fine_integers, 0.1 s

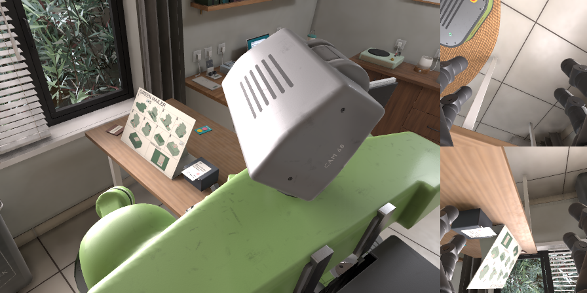R 391 -122 209, 54 0 -84, 0 100 0, 116, tips 19 -66 147, 18 66 147, -18 66 147, -18 -65 147. L 402 156 125, -1 2 -100, 77 64 0, 98, tips 19 57 147, 18 -56 147, -18 -56 146, -18 57 147. Base. Camera -135 241 953, 64 -47 -60, -55 -83 7
39138,-12179,20919,-26,25687,23,11571,1864,-6590,14686,1842,6581,14687,-1842,6584,14654,-1842,-6547,14688,40233,15639,12526,-13261,-28259,-177,9752,1862,5726,14694,1842,-5626,14684,-1842,-5644,14630,-1842,5664,14670,0,0,0

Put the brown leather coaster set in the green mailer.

39122,-12111,20931,-28,25691,6,11536,1860,-6581,14690,1842,6573,14695,-1842,6589,14663,-1842,-6569,14712,40239,15691,12510,-13261,-28258,-159,9791,1860,5742,14691,1842,-5661,14680,-1842,-5679,14626,-1842,5653,14649,3245,5168,-449
